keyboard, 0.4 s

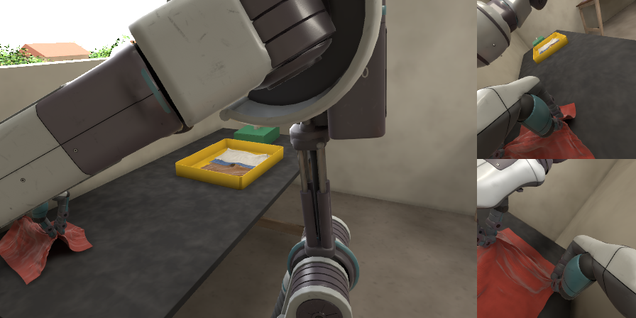R -683 480 875, 0 100 -1, -47 -1 -88, 0, tips 18 43 152, 27 59 153, 6 63 153. L -515 480 786, 0 100 1, -48 1 -88, 0, tips 20 -45 153, 30 -61 154, 6 -59 152. Base. Camera 565, -1 35 94, 100 3 0

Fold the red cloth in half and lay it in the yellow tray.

R> d8 r47 w2 L> d6 r47 s1
